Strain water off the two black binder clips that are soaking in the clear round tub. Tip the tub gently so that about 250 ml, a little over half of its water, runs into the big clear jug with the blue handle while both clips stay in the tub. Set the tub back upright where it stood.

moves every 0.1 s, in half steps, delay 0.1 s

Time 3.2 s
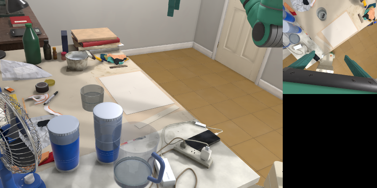C531 R537567538500600500530500595128e608523599

hold
R494508499
R486520498500498504500
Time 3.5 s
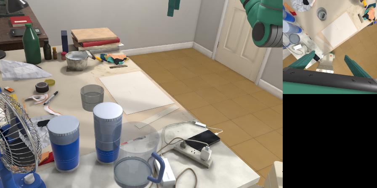C531 R537568538500600500530500595128e608523599

R471536496500496509500
R459550493501494512500
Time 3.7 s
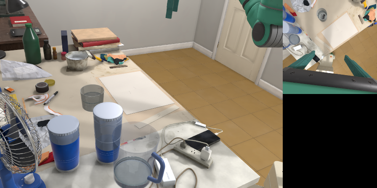C531 R535571538498600500529500596128e607524599

R447564492502492514500
R440576493502492516500
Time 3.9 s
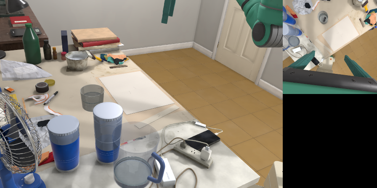C531 R530577537493600501526501596128e604528600

R433582492501492518500
R432582490503492519500e473546507
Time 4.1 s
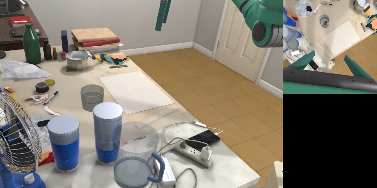C531 R523586536488599501523502597128e601533601

R434582490502492521500
R434582490502490521500
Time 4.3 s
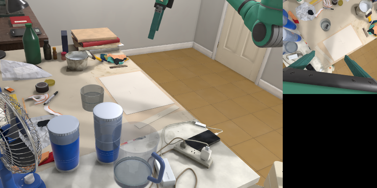C531 R515595535481598502520502598128e597538601

R434582490503492519500
R432582490503492519500
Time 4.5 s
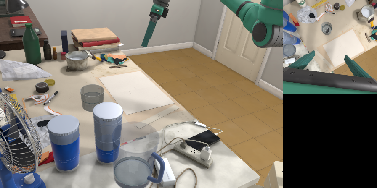C531 R508604534474597501516503599128e594544602

R432582490502490521500
R432580490502490521500
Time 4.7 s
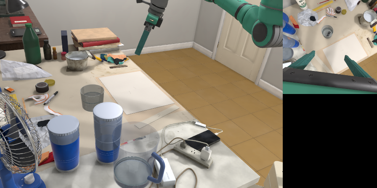C531 R501613533468595501513503599128e591550602

R434580490502492521500
R434582490502492521500
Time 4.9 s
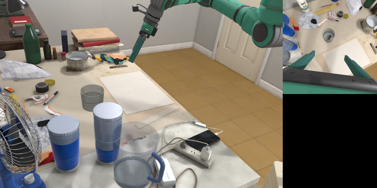C531 R494622532462592501509503600128e588557602

R434582490502492521500
R434580490503492519500
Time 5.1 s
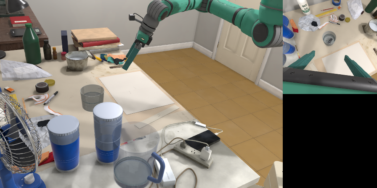C531 R486631530455589500506503600128e585564601

R437578489503492519500e481574489
R439576490503492519500e486576487
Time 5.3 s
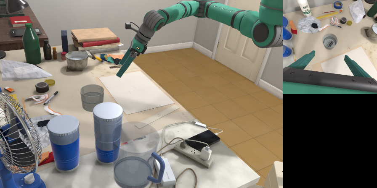C531 R479640529450586499502502600128e582571600

R446566493502494516500
R454554495501494513500
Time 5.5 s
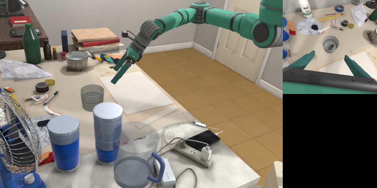C531 R473648528445583498499501600128e580579599

R462544496501496512500
R469536497502496510500
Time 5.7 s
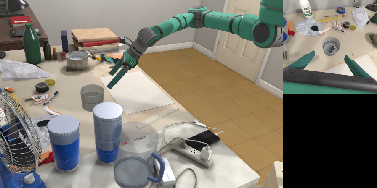C531 R468654527441581497497501600128e579585597

R475528498500496509500
R480520500
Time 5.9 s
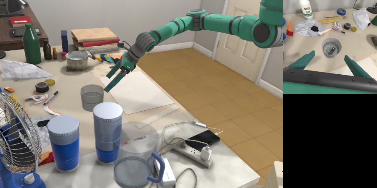C531 R465658527439579497495500600128e578588596

R485516500500500504500
R487514499500498504500
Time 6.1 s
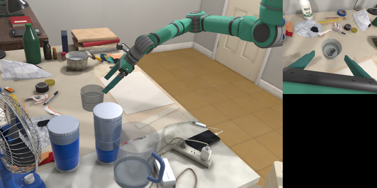C531 R463660527437578496495500600128e578591595

R493508501
hold
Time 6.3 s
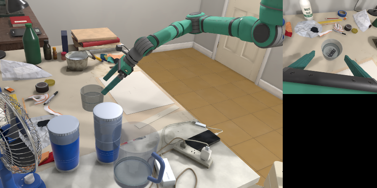C531 R462661527436577496494500600128e578592595

R500500500
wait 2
R494508504
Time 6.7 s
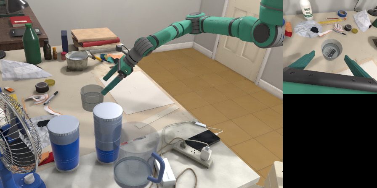C531 R462661527436577496494500600128e578593595

R487520510
R474534508
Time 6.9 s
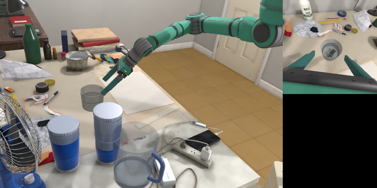C531 R461662527436577496494500600128e578593595

R461548504
R452558499e472538470
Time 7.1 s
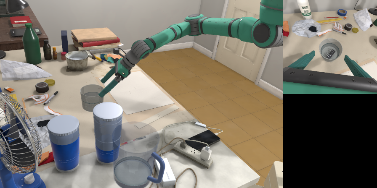C531 R458667528436577496494500600128e577594594

R451560498e472540465
R453556497
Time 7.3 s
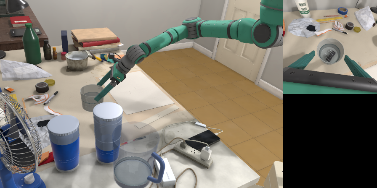C531 R452674528436577496494500600128e573598590

R457550498
R465540500
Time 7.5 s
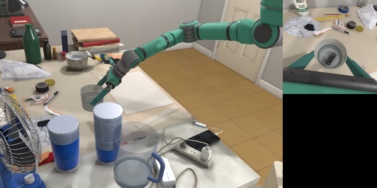C531 R447680528436577496494500600128e570602587

R473530497
R483520499
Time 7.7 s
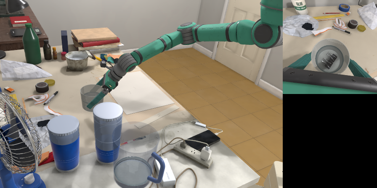C531 R444684528436577496494500600128e567604583

hold
R499500502
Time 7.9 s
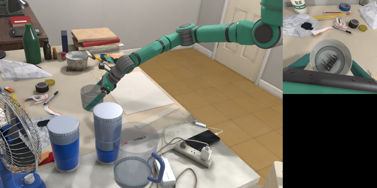C531 R442686528436577496494500600128e566605582

R500498500500500500460
R500500500500500500460
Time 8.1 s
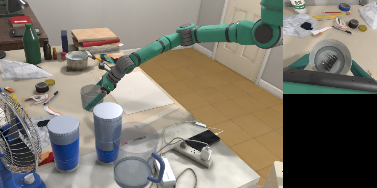C531 R442686527436577496494500600128e566605582

R500500500500500500460
R500500500500500500490
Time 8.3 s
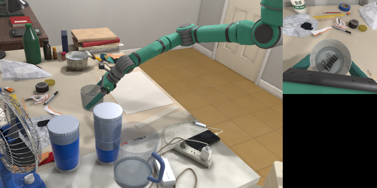C531 R442685527436577496494500600111e566605582

R500500500500500500490
R500500500500500500490
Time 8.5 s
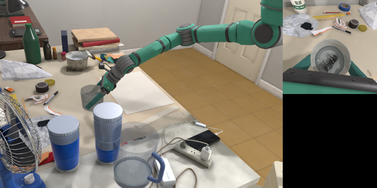C531 R442685527436577496494500600109e566605582

R500500500500500500490
hold
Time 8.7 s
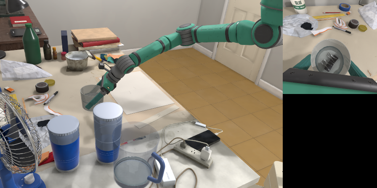C531 R442685527436577496494500600109e566605582

hold
hold
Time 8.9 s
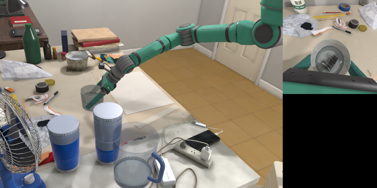C531 R442685527436577496494500600108e566605582

hold
R501490498
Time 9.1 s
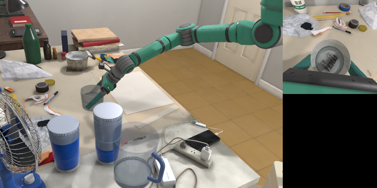C531 R442685527436577496494500600108e566605582

R503476497
R507458494
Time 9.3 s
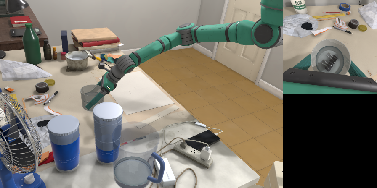C531 R442684527436577496494500600108e566605582

R511444490
R520434480
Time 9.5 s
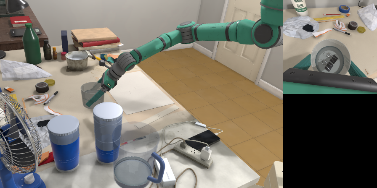C531 R443680526436577496494500600108e566603583

R529428469500498500500e506472516
R538426458500496500500e508472517
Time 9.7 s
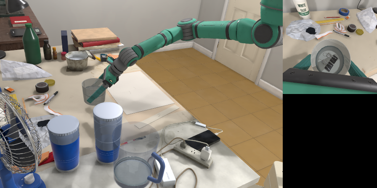C531 R446672524436577496494500600108e566599585

R544424452500492500500
R550426446500490500500
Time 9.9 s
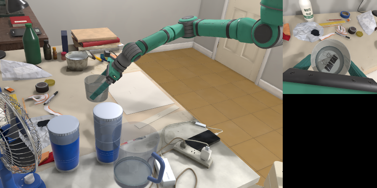C531 R450664519436577495492500600108e567596586

R553428440500490500500
R555432435500490500500
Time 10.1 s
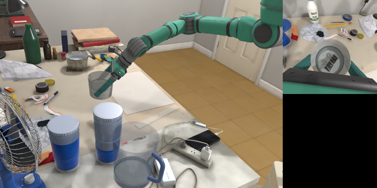C531 R456656513436577493488500599108e568591588

R556436433500490500500
R557440431500490500500
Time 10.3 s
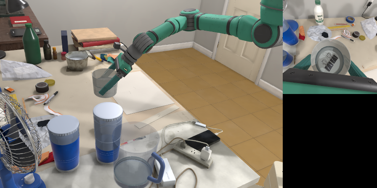C531 R462649506436577491485500599108e567587589

R559446428498488499500e487478494
R559448426498488499500
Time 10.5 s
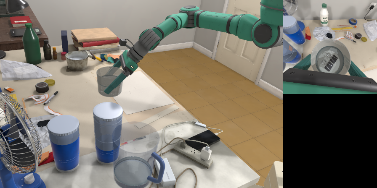C531 R468643499437577488481499598108e566583588

R560450424500490500500
R559454421500490500500
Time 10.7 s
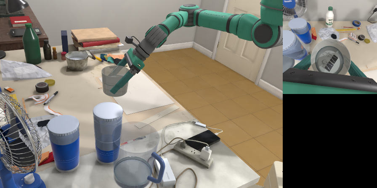C531 R475638491437577485477500597108e565581588

R558458419500488500500
R559462417500488500500
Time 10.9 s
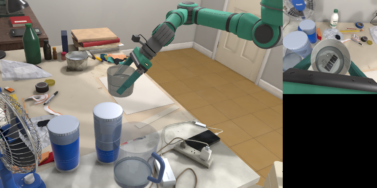C531 R482633482438577483473500596108e562578585

R560466415501490498500e457486459
R560472415501490492500e449482447
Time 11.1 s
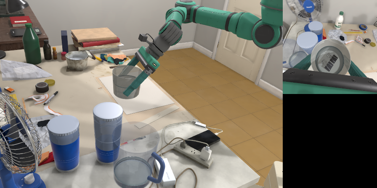C531 R488629473439577481469499595108e558575582

R559478412504490486500
R559484412508490477500
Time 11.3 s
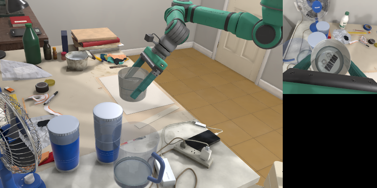C531 R495627464442579479466500594108e552573576

R559488412510490472500
R558492410511490470500
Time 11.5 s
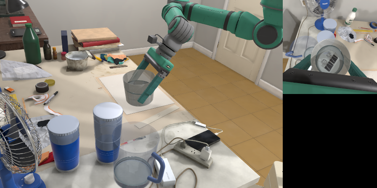C531 R501626454451585480462500593108e545569567

R555496411513490471500
R546500416512492473500
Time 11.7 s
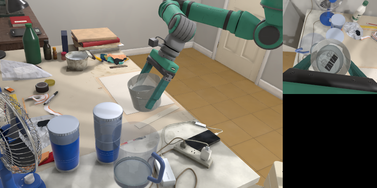C531 R507625444461591483459500591108e539565556

R541504424511496476500e463498402
R531506435507498484500e472506420
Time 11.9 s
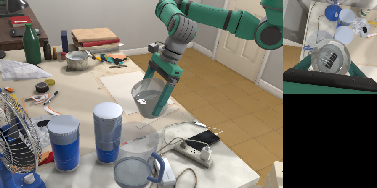C531 R512626435471595487457500590108e533562544

R524508447504498491500e480504436
R515506461502498495500e489502456
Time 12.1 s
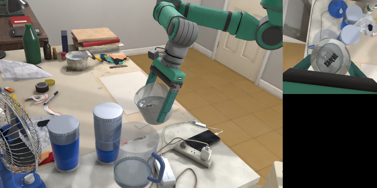C531 R515627429476597489456500590108e530563535

R510504474e493502471
R504500486e497500488
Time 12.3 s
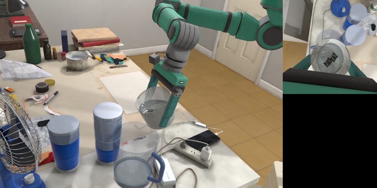C531 R517628425478597490456500590108e528563530

Re499498497
R500496500
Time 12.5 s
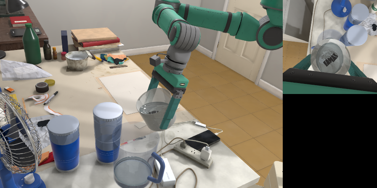C531 R517628424478597490456500590108e528563528

hold
hold
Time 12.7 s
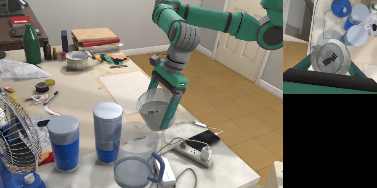C531 R517628424478597489456500590108e528563528

hold
hold
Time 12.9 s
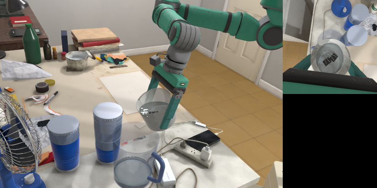C531 R517628424478597489456500590108e528563528

hold
hold
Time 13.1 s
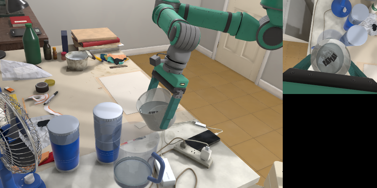C531 R517628424478597489456500590108e528563528

hold
hold
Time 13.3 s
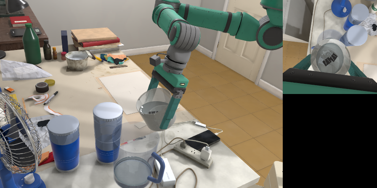C531 R517628424478597489456500590108e528563528

hold
hold
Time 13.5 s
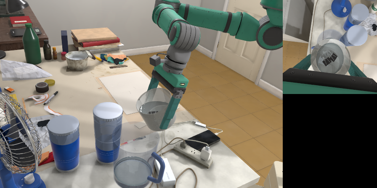C531 R517628424478597489456500590108e528563528

hold
hold
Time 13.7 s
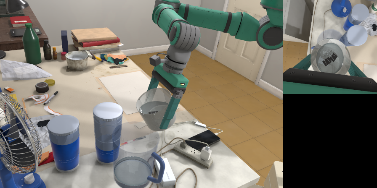C531 R517628424478597489456500590108e528563528

hold
hold
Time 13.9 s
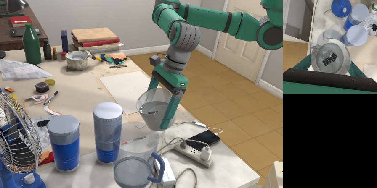C531 R517628424478597489456500590108e528563528

hold
hold
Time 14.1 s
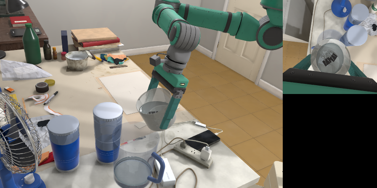C531 R517628424478597489456500590108e528563528

hold
hold
